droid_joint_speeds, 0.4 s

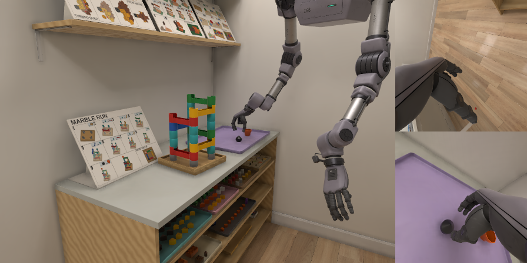R joints -34 15 68 -42 -38 121, 111 -480 819, 1 0 -100, 23 -97 0, 50, tips 15 14 124, 23 79 125, 5 79 125, -11 40 66, -27 38 59. L joints 9 9 39 147 37 -152, 323 352 746, -40 37 -84, -91 -28 31, 96, tips 15 12 123, 26 -105 124, 5 -106 125, -16 -106 122, -40 -102 103. Torso joints 720. Base. Camera 1189 841 1224, -49 -84 -24, -86 51 0

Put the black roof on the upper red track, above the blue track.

[0.32, -0.06, -0.68, -0.42, 0.24, 0.41, 0.48, 0.000, 0.000, 0.000, 0.000, 0.000, 0.000, 0.000, 0.000, 0.000, 0.000, 0.000, 0.000, 0.000, 0.000, 0.000, 0.00, 0.00, 0.00, 0.00, 0.00, 0.00, 0.00, 0.000, 0.000, 0.000, 0.000, 0.000, 0.000, 0.000, 0.000, 0.000, 0.000, 0.000, 0.000, 0.000, 0.000, 0.000, 0.000, 0.000, 0.000, 0.000]
